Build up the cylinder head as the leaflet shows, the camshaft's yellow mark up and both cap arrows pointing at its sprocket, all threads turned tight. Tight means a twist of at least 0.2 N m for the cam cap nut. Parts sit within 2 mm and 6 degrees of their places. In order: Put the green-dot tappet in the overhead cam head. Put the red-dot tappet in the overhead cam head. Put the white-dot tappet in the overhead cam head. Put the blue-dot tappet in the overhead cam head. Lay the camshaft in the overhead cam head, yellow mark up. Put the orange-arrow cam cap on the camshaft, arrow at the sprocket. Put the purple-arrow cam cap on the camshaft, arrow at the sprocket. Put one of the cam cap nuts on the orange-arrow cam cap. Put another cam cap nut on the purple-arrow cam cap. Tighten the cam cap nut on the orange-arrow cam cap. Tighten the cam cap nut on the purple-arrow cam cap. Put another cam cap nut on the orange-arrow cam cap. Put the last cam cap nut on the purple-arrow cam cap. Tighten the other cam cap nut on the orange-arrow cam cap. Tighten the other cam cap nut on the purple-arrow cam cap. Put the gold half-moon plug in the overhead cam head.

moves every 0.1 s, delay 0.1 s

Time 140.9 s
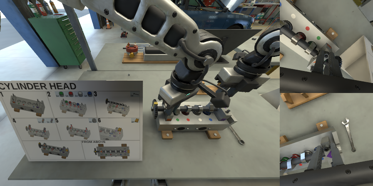C547 R581573309500600500600500491023e627524253 L528573295501600500413500450012e463487291 E500547

R500500500500500500500
hold
hold
hold
R500500500500513500500 L500500500500513500500
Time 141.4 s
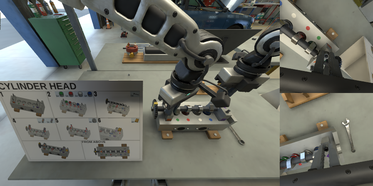C547 R581573309500600500600500492013e627524253 L528573295501600500414500450012e463487291 E500547

R500500500500537500500 L500500500500537500500
R500500500500554500500 L500500500500554500500
R500500500500560500500e500497499 L500500500500560500500
R500500500500561500500 L500500500500560500500e495515510
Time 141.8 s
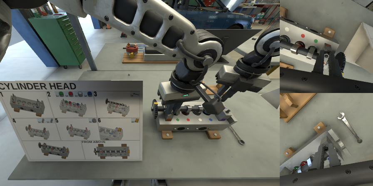C547 R581573309500600500586500448013e626524253 L528573294500600500400500493012e461491294 E500547

R500500500500561500500 L500501500500560500500
R500500500500561500500 L500501500500561500500
R500500500500560500500 L501501500500561500500
R500500500500560500500 L501501500500560500500
